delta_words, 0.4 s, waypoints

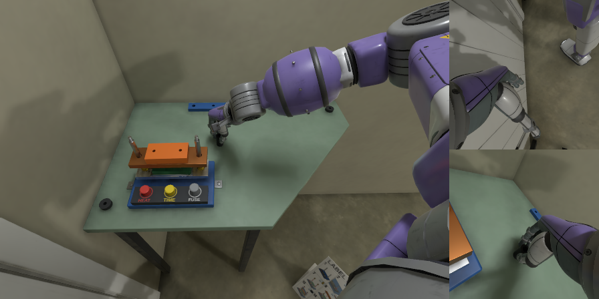R -16 470 446, 0 100 0, -51 0 86, 14, tips 15 33 124, 23 61 125, 6 62 125, -10 41 58. L -197 904 -370, 22 76 -60, 52 -62 -59, 96, tips 15 12 123, 21 -106 124, 4 -106 125, -13 -107 122. Base. Head -36 50. Camera 1307, 0 77 64, 100 0 0

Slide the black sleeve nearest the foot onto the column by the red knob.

R left 28 up 54 near 17 tipaway 0 close 14t500510497i499496498m500493497r500501499 L right 0 tipaway 0 B500500500 E501500
